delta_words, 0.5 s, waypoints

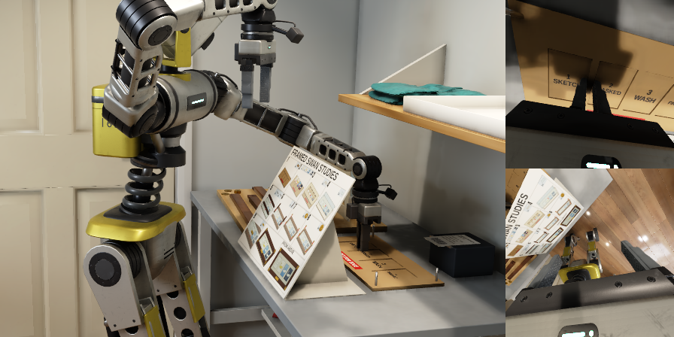R 12 166 1514, 0 100 0, -30 0 -95, 110. L 304 582 1867, 0 100 -1, 25 -1 -97, 13. Base. Camera 600, 1 20 98, 100 -3 0

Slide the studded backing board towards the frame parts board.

R left 1 L left 3 away 16 tipaway 0 close 13 B500500500
